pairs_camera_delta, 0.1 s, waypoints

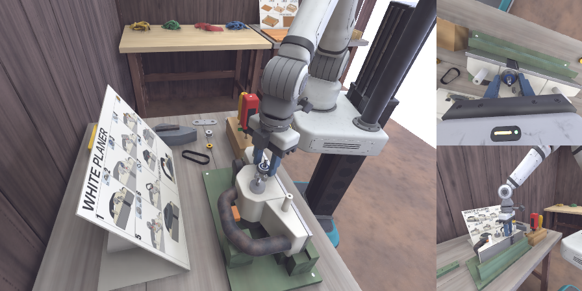R 115 48 580, -4 78 63, 58 53 -62, 40. Base. Camera 537, 4 -78 -63

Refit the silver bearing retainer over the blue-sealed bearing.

position x=+1 y=-23 z=-19 rotation rx=-0.3 ry=+0.2 rz=+0.7 grip=+10 | base forward=+0 left=+0 turn_left=+0.0
